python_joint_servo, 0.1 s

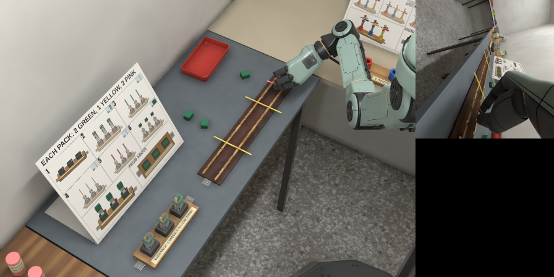R joints 64 31 61 58 -106 -146, 490 -396 43, 65 1 -76, 15 98 15, 0, tips 19 46 148, 23 66 150, 8 53 83, -14 50 74. Torso joints 676. Base. Camera 132 928 1449, 26 -57 -78, -90 -43 1
arm.servo_j([1.114, 0.538, 1.059, 1.008, -1.857, -2.548])
arm.gripper.move(0.000)
arm.move_thumb(0.019, 0.046, 0.148)
arm.move_index(0.023, 0.066, 0.150)
arm.move_middle(0.008, 0.053, 0.083)
arm.move_ring(-0.014, 0.050, 0.074)
torso.move(0.676)
base.move(0.000, 0.000, 0.000)

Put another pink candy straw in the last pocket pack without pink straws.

arm.servo_j([1.116, 0.544, 1.060, 1.021, -1.869, -2.531])
arm.move_thumb(0.020, 0.050, 0.148)
arm.move_index(0.023, 0.062, 0.149)
